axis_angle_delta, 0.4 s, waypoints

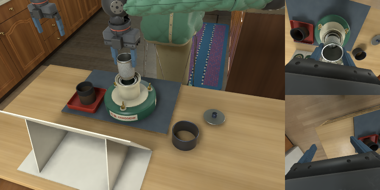R 653 -387 224, 0 0 -100, 0 100 0, 110. L 788 34 223, 0 1 -100, 0 100 1, 57. Camera 1367 335 663, -67 -29 -68, -34 94 -6

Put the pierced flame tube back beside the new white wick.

right position: 0.0 0.0 0.0; rotation: 0.98 0.05 0.17 0.1
left position: 0.0 0.0 -0.4; rotation: -0.83 -0.51 -0.22 0.2; gripper: 4.7
